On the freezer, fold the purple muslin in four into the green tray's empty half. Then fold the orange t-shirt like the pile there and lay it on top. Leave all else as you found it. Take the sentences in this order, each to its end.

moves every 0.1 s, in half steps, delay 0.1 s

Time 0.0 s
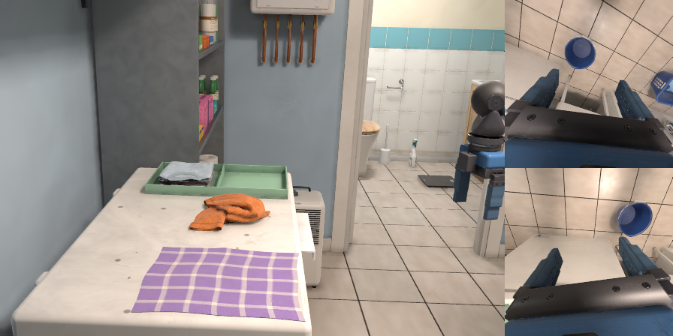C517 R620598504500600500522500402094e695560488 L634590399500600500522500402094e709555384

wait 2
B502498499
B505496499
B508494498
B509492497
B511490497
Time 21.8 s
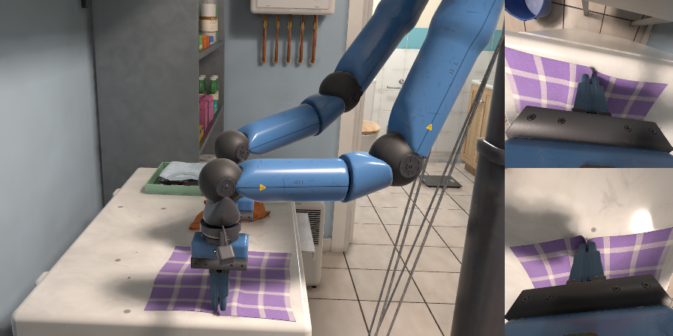C517 R490624504499600500600501496003e553546551 L488624450499600500400499504002e566562471

R503450503502502504500 L503450500
R506454502499502504500 L502454501500502503500
R506460502499502504500 L499458502500504506500
R506464502499504504500 L500462503500504506500
R506464502499504504500 L502464501500504503500
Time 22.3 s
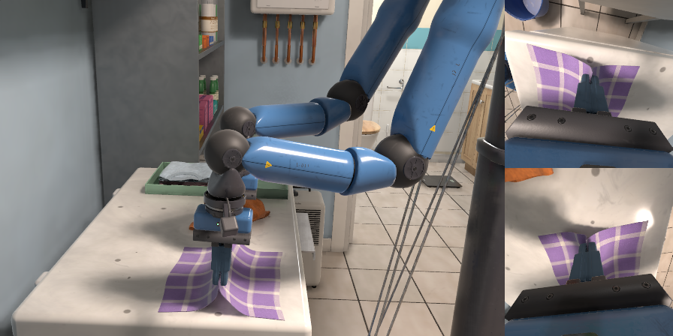C517 R491612504495600499600505495003e558550554 L488612451494600501400494506002e568563471

R506464502499504504500 L499464502500504503500
R509464502499504504500 L499464502500504506500
R517466502500510503500 L499466504499508504500
R527470502500514503500 L501470508500514503500
R531472503500516503500 L501472508500518503500
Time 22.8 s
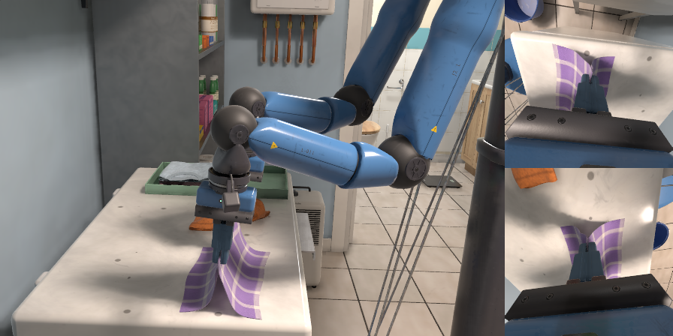C517 R494602505491600499599509488003e562553555 L488602452491600501401491512002e568563471

R530474505500516503500 L499474507500518503500
R529474504500516503500 L498472509500516503500
R530474502500516503500 L499474510502516501500
R530482502499516502500 L503482508502516501500
R528490501499516502500 L505490510502514501500
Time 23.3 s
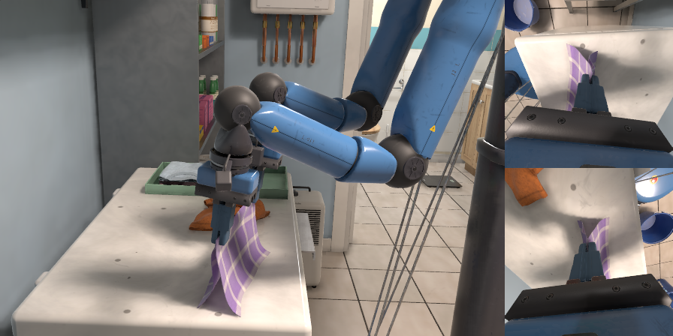C517 R503595506488599500596512473003e568556557 L488595454489599504405488528002e567563471

R530496499500514500500 L505494510500514500500
R530496499500512500500 L505496510500514500500
R530496502498514499500 L506496508500512500500
R528496501497514500500 L508496509500512500500
R528496501499514502500 L506496511500514500500
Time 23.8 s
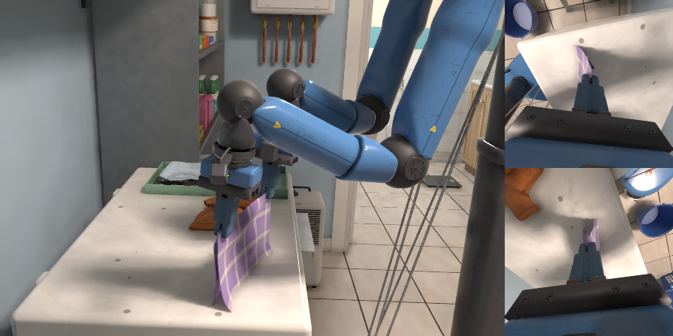C517 R511593506487599500591512460003e573559559 L489593456489599505409488540002e568563472

R530496502500514500500 L505496510500514500500
R530496499498514499500 L506496511498514499500
R528500498498512499500 L507498514498514499500
R527502500500512500500 L505502512500514500500
R528502501500514500500 L506502511500514500500
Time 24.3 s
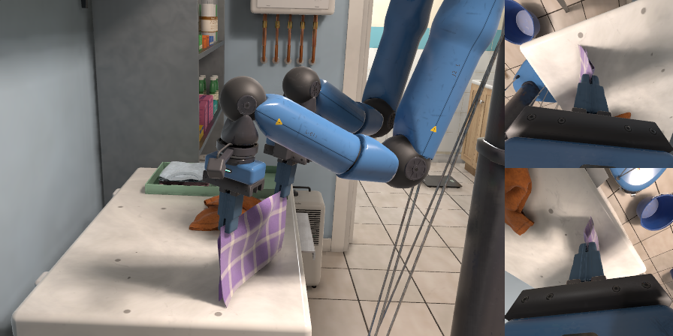C517 R519593506487599501585511449003e578561561 L491593460491599506415489552002e569563473

R530500499498514499500 L508500512498514499500
R528500498498514499500 L508500512498514499500
R528500498498514499500 L507500514500512500500
R527500500498512499500 L506500511500512500500
R516502500498508499500 L505500507
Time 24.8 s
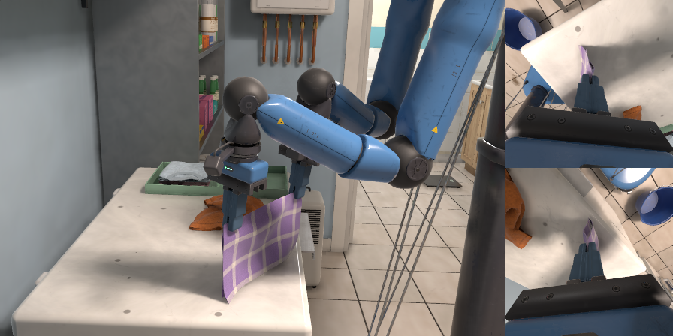C517 R526593505488599501578510438003e581562562 L493593463492599507422489562002e571564474

hold
R502500501500500500500
hold
hold
R500498500
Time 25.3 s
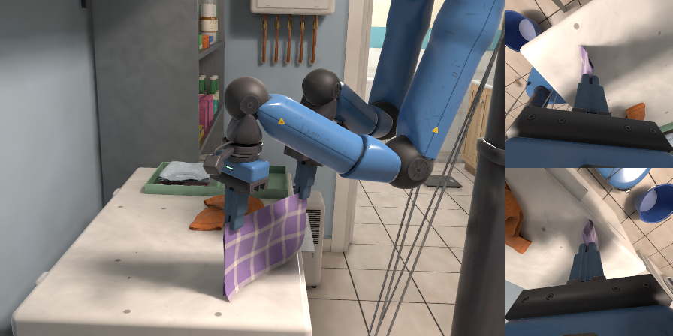C517 R528593505488599501576510436003e582562563 L493593464492599507424490564002e571564474

hold
L500500500
hold
hold
R493504505 L493504505498502499500
R483512514500500497500 L483512514497502497500
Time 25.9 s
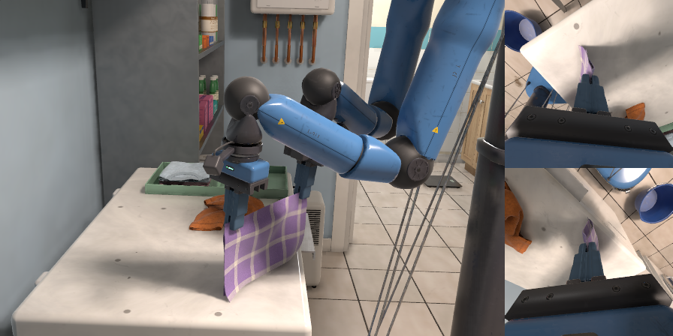C517 R527593505488599501577510436003e581562563 L493594464493600507424490564002e570564474

R476516519 L473516522497500497500
R473516522498502496500 L472518523497500497500
R474520520498502496500 L473520522497500497500
R477524520500500494500 L476524519495500496500
R479526519500500494500 L476524519495500496500
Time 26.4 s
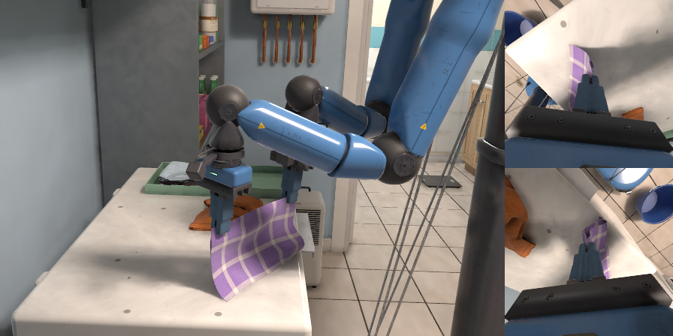C517 R520599511493600500577506436003e579562565 L485599470496600503424495565002e564562476

R477526517498500493500 L479526519497500495500
R477528520498500493500 L479528519497500495500
R477528520498500493500 L477526520495500496500
R477528520497500495500 L477526520495500496500
R477528520497500495500 L477528520495500496500
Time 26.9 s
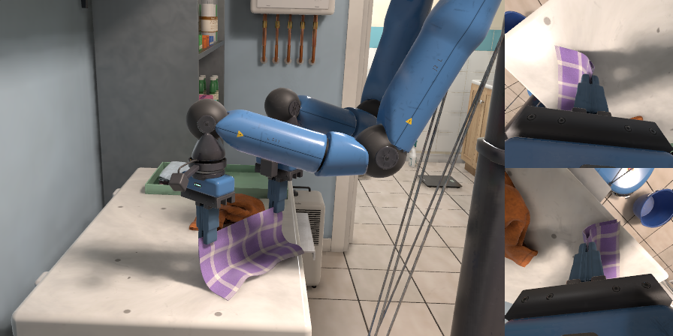C517 R514607516499600498577500436003e576562566 L479607475501600499424501565002e558559478

R477528520497500495500 L476530519495500496500
R476528519497500495500 L474528520495500496500
R477528520495500493500 L476528519497500495500
R476530522495500493500 L477530520495500493500
R476528522497500495500 L477528520494500495500
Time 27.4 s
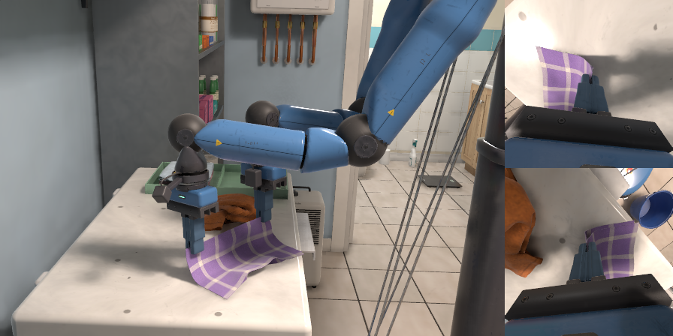C517 R507615522506600495577492436003e571561568 L473615481507600495424508564002e549554480

R477524520497500495500 L476524519495500496500
R479522519495500493500 L476522519495500496500
R479524519495500493500 L476522519494500495500
R479524519497500495500 L477522520495500493500
R477522517495500496500 L479522519497500495500
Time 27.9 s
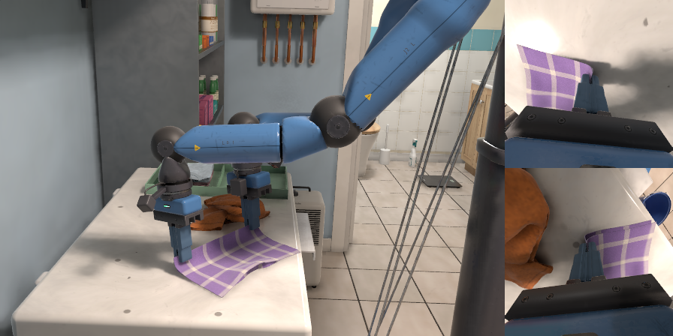C517 R501622527511599491576485437003e565558568 L466622486512599490424516564002e536545484

R484516515495502496500 L484516512497500497500
R493506508
R502500501500500500500
hold
hold
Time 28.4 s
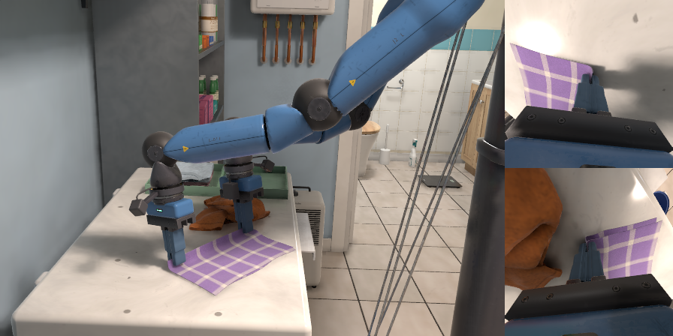C517 R499624529513599489575483437003e563558569 L464624488514598489425517563002e531541486

R500500500 L500500500
R500502500500500500518 L499502502500500500518
hold
R500500500
R500500500
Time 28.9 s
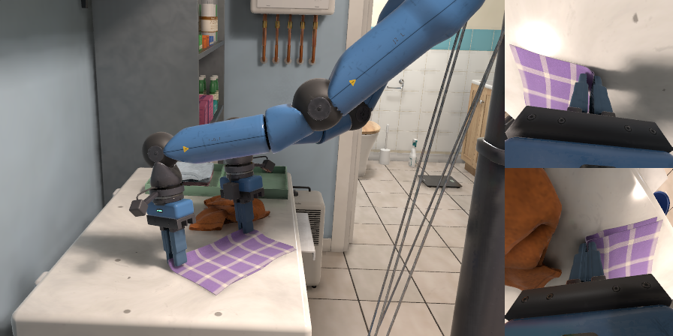C517 R499624529513599489575483437003e564558569 L464625488513598489425517563017e531540486

hold
R499502502 L502500501
R499500502501500498500 L500500503
R493494505 L495496506
R489490509503500503500 L489490509502500504500
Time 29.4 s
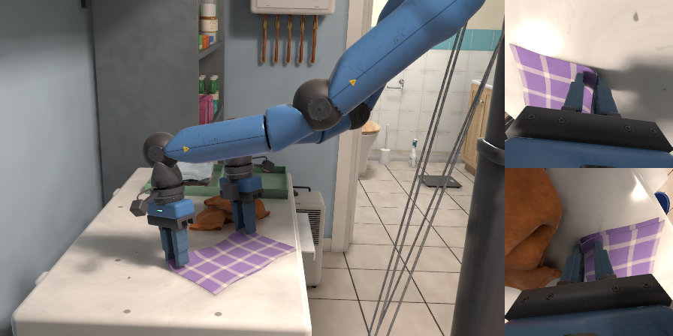C517 R498624529513599489575483436021e562557569 L464624488513598489425517563020e531540486

R488490511 L488488511
R489484509503500505500 L489484509505500504500
R492464506508500509500 L492464506508500509500
R497448503511500512500 L496448502509500514500
R502458501509500511500 L500458500508500509500
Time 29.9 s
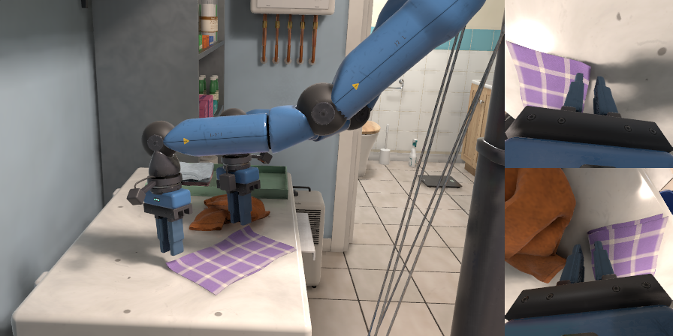C517 R495616531506600495576492436021e564558569 L461617491506600494424508564020e536545485

R503482500 L503482500505500504500
hold
hold
hold
hold
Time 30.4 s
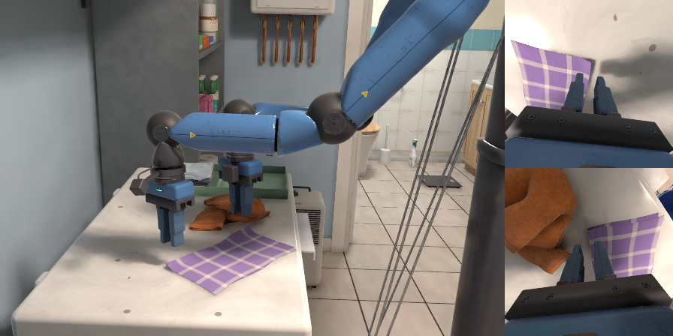C517 R496614531504600497576495436021e565558569 L461615491504600496424506564020e538546485

R494488500500484503531 L519486490502486501531
R486476501499470504500 L539474483503472503500
R482470500499466504500 L544472480506466502500
R482472500502464504500 L544472480506464502500
R482474500502464504500 L544474480506464502500
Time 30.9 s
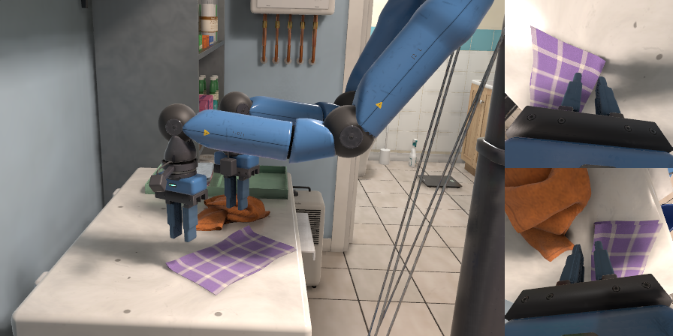C517 R492609532502600498590498456036e562557568 L470609486502600501410502544040e548554482

R483476498500466506500 L543476481504466501500
R482484493499468504500 L537486487504466501500
R485494487499468502500 L536494495506468500500
R486498485498468499500 L537500497504468498500
R486500485498468499500 L535500499504468498500
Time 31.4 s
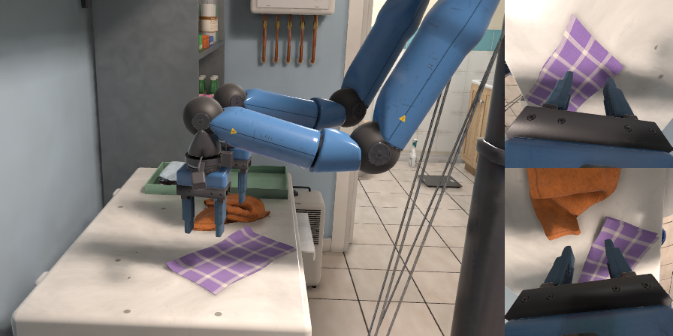C517 R487605529500600497599499487052e559555566 L480605483500600506401500514051e559560479

R486500485497468500500 L535500499506468500500
R486500483497468500500 L535500499504468501500
R486500483499468502500 L537500497503470500500
R486498485499468502500 L537500497504470498500
R486498485497470500500 L537500497506468500500
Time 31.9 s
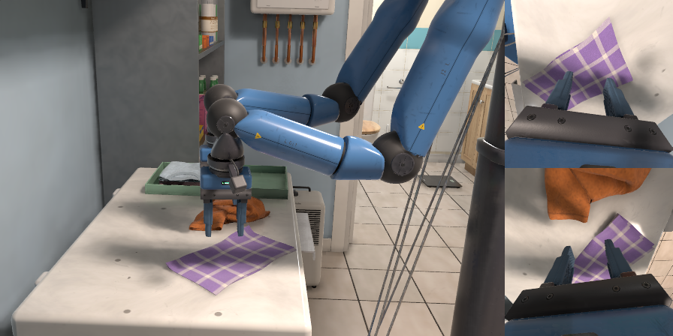C517 R483606525501600496598500518052e554551563 L490605483498600510401500484051e569564478

R486500485497470500500 L534500500506468500500
R490504481497470500500 L527504505504470501500
R497508476498470499500 L519510511503472503500
R498510475498472499500 L517512514503472503500
R500510476498472499500 L515510513506470502500
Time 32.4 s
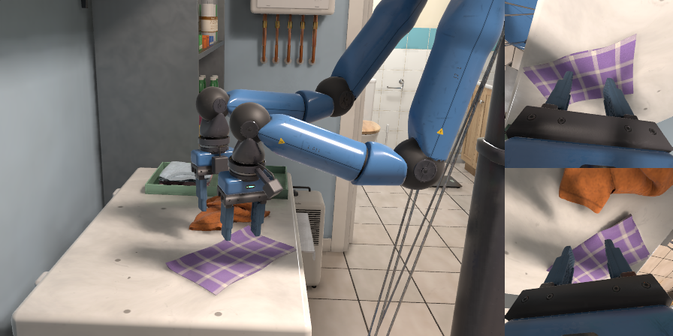C517 R481607519504600495589499545052e550547560 L497607485493599512410499456051e579566479

R498510475497470500500 L517512514506470502500
R498510475497470500500 L515510513503472503500
R498510475498472499500 L515510513503472503500
R500510476500472500500 L517510514503472503500
R500510476500472500500 L517512514503472503500
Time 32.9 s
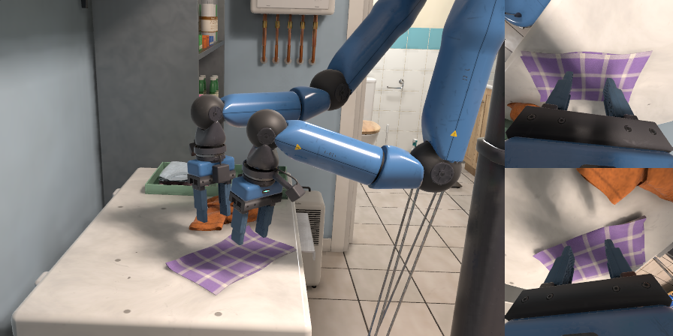C517 R481610512506600494573499568052e546542555 L501610488487598513426499433051e587567479

R498510477498474499500 L516512512504472501500
R496504486497484500500 L509506505503482503500
L503500503
R500500500
R502500501500500500500
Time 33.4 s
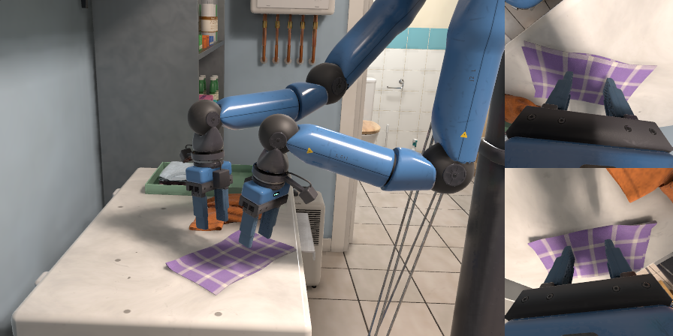C517 R480612509507600494564500577052e544539553 L503611490484598513436500423051e592568479

R503502500 L500504500
R505516497502502501500 L498518499500504497500
R510532495502506501500 L497532500497506495500
R512540495502506501500 L497538500495506493500
R512538495502506501500 L496538499495506496500
